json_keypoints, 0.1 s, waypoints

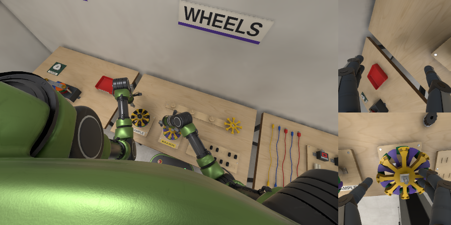R 341 86 116, 0 0 -100, -11 -99 0, 99, tips 0 -57 145, 12 59 147, -12 58 147. L 488 405 147, 51 23 -83, -75 -34 -56, 126, tips 0 75 145, 12 -74 147, -12 -74 147. Base. Camera 90 18 963, 39 11 -91, 27 -96 0
{"right": {"points": [341.3, 86.4, 236.1, 347.8, 145.4, 116.1, 335.2, 27.3, 116.2], "thumb": [0.0, -57.3, 145.2], "index": [11.5, 59.0, 146.6], "middle": [-11.5, 58.0, 146.6]}, "left": {"points": [427.0, 377.0, 246.0, 433.2, 379.8, 105.7, 543.5, 429.6, 187.6], "thumb": [0.0, 75.2, 145.4], "index": [11.5, -74.1, 146.5], "middle": [-11.5, -74.1, 146.5]}, "base": [0.0, 0.0, 0.000]}

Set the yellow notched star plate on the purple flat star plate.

{"right": {"points": [341.0, 86.3, 237.1, 347.3, 144.8, 117.2, 335.7, 28.1, 117.0], "thumb": [0.0, -58.2, 145.2], "index": [11.5, 56.7, 146.6], "middle": [-11.5, 57.2, 146.6]}, "left": {"points": [426.5, 377.5, 246.8, 432.5, 379.8, 106.5, 543.3, 428.9, 188.0]}, "base": [-0.2, 0.1, 0.000]}
